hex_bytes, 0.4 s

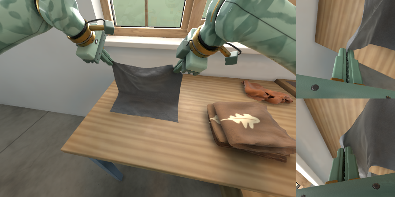R 109 171 344, -20 79 58, -13 57 -81, 2. L -159 168 403, 21 82 54, -16 57 -81, 2. Base. Head 12 43. Camera 1133, 0 68 73, 100 0 0

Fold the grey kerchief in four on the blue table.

8977439E68147FE7F9FFF7CD747A048127FA805FFF800800800800800
